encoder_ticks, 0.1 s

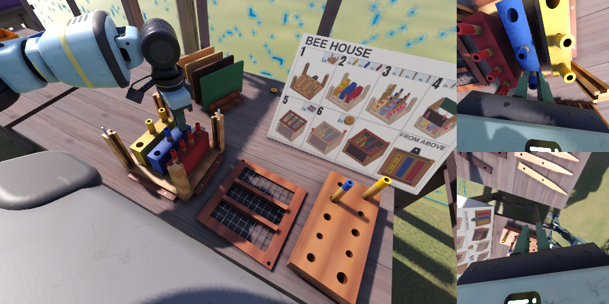R joints 158 65 -106 106 -68 105 101, 440 -365 302, 0 0 -100, -86 -51 0, 14. L joints 113 64 -85 109 88 -91 15, 478 344 103, 0 0 -100, 49 87 0, 18. Torso joints 387. Base. Head 29 52. Camera 188 36 484, 55 30 -78, 48 -88 0
3850,2782,839,3251,1274,3241,3200,14,3336,2778,1082,3288,3049,1009,2221,18,387,0,0,2048,2374,2634

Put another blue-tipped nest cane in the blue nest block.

3850,2782,839,3251,1274,3241,3200,14,3336,2778,1082,3288,3049,1009,2221,26,387,0,0,2048,2374,2634
